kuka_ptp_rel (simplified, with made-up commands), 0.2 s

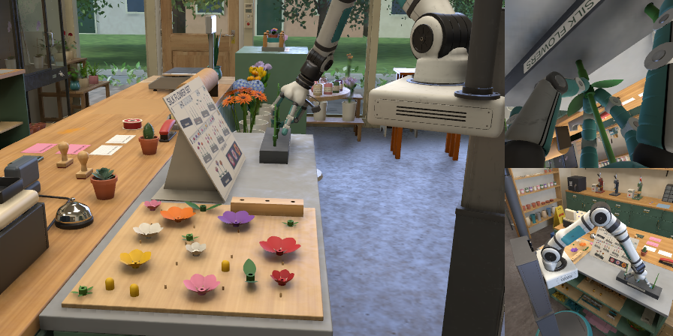R joints 33 43 105 67 27 -115, 617 -236 101, 49 18 -85, 79 31 53, 13, tips 0 -13 145, 104 -34 137, 8 12 147, -8 13 147, -98 -32 140. Torso joints 822. Base. Camera -220 1408 484, 47 -83 -29, -87 -50 1

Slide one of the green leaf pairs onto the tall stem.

PTP_REL {A1 -0.02, A2 0.83, A3 -0.21, A4 1.16, A5 -0.23, A6 -1.28}
GRIP(0.0)
